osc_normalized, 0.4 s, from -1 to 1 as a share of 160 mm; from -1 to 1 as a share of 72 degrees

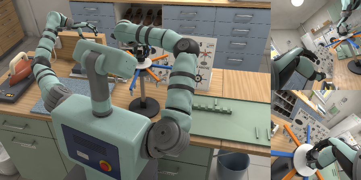R 450 90 1213, -2 2 -100, 95 -32 -2, 38, tips 14 14 105, 21 65 105, 5 65 105. L 515 428 1215, 4 -54 -84, -64 63 -43, 48, tips 13 -9 104, 18 -70 105, 3 -70 105. Base. Camera -454 -434 1879, 65 41 -64, 48 -87 -7

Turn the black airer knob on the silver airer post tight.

[0.001, -0.001, 0.000, 0.006, -0.003, 0.644, -0.07, -0.007, -0.005, 0.000, -0.006, 0.000, 0.000, 0.003, 0.006, 0.000, 0.001, -0.003, 0.001, 0.000, 0.000, 0.000, -0.19, 0.000, 0.000, 0.000, 0.000, 0.000, 0.000, 0.000, 0.000, 0.000, 0.000, 0.000, 0.000]
